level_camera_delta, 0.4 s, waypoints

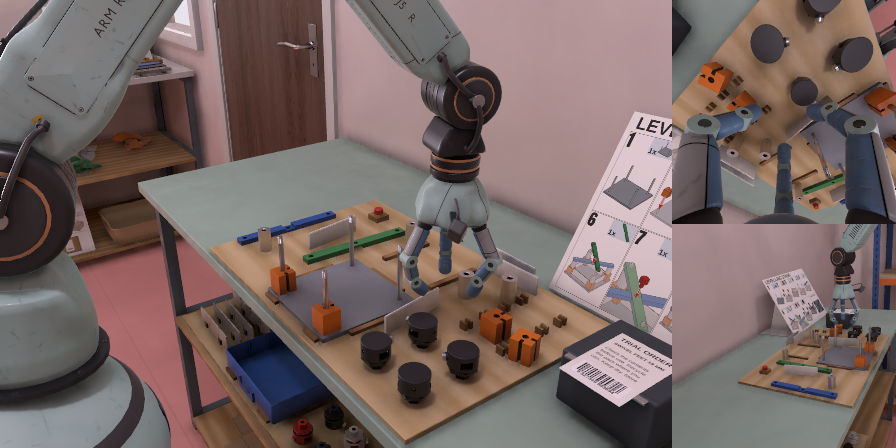R 135 415 705, -1 100 1, -80 -2 59, 58, tips 0 -37 146, 32 19 146, -32 19 146. Base. Camera 517, -1 42 91, 100 3 0

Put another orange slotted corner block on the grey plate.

R568535494500485499501t500500500i501500500m500500500
